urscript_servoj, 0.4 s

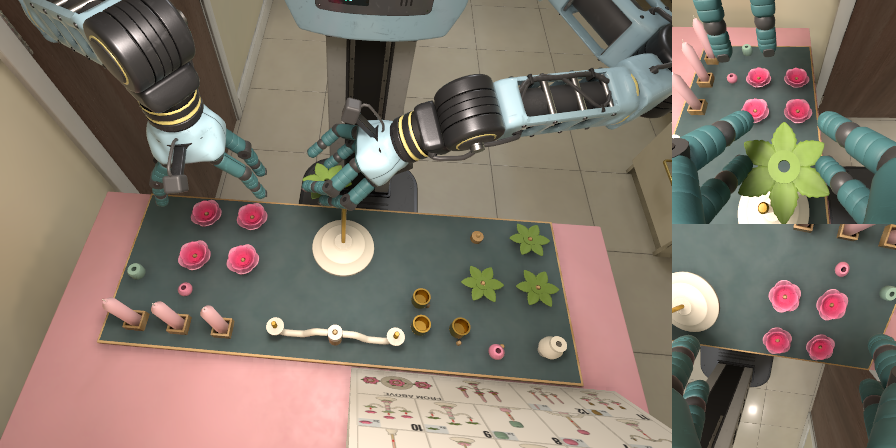R joints 91 48 -76 101 -86 105 -47, 472 -199 244, 0 0 -100, 19 -98 0, 112, tips 19 -66 131, 19 66 131, -19 66 131, -19 -66 131. L joints 76 41 -78 112 102 -48 63, 426 -54 219, 1 -79 -62, -100 -1 0, 43, tips 19 30 131, 19 -29 131, -19 -32 131, -19 32 131. Torso joints 686. Base. Camera 768 4 696, -48 -5 -87, -10 100 -1
servoj([1.5947, 0.8312, -1.3222, 1.7658, -1.5019, 1.8314, -0.8124]) # right
rq_move(0) # right
set_thumb([0.019, -0.066, 0.131]) # right
set_index([0.019, 0.066, 0.131]) # right
set_middle([-0.019, 0.066, 0.131]) # right
set_ring([-0.019, -0.066, 0.131]) # right
servoj([1.3224, 0.7103, -1.3549, 1.9584, 1.7749, -0.8424, 1.1082]) # left
rq_move(157) # left
set_thumb([0.019, 0.030, 0.131]) # left
set_index([0.019, -0.029, 0.131]) # left
set_middle([-0.019, -0.032, 0.131]) # left
set_ring([-0.019, 0.032, 0.131]) # left
set_torso([0.686])
set_base([0.000, 0.000, 0.0000])

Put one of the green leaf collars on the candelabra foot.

servoj([1.2885, 0.7685, -1.3196, 1.9274, 1.8435, -0.8799, 0.9940]) # left
set_middle([-0.019, -0.029, 0.131]) # left
set_ring([-0.019, 0.029, 0.130]) # left
set_base([0.000, 0.000, -0.0001])
